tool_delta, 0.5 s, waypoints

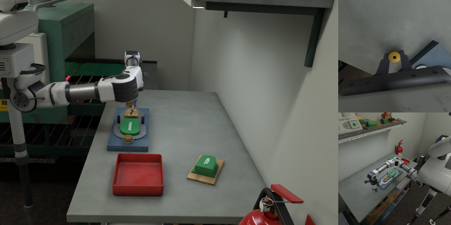R -153 583 1520, -1 100 -1, 80 0 -60, 29. Base. Camera 607, 2 38 93, 100 -5 0

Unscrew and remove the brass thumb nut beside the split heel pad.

R500500509500500500517 B499500500
